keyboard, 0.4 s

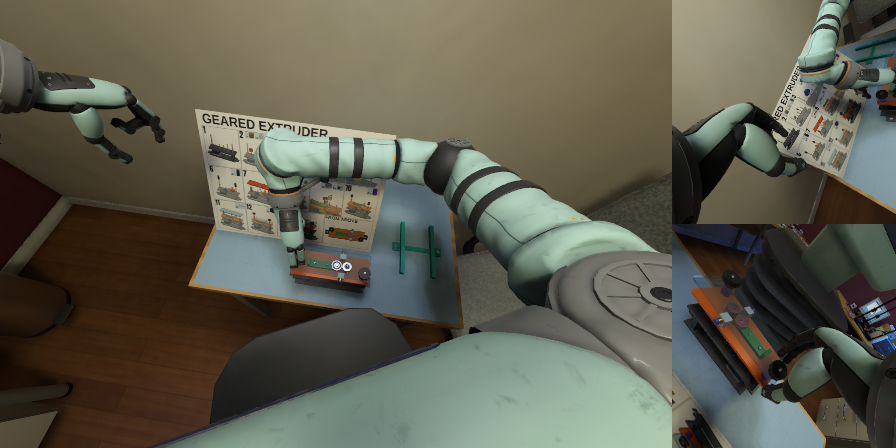R -62 492 203, 0 100 0, 7 0 -100, 43, tips 12 11 104, 20 67 105, 6 66 105. L -271 269 268, 0 100 0, -62 0 -78, 25, tips 13 -13 105, 13 -65 106, 5 -36 62. Base. Head -17 55. Camera 611, 3 88 47, 100 -4 0

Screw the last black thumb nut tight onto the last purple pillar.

R> a1 f1 s1 x11 thumb 0 5 0 index 0 -6 0 middle 0 -4 0
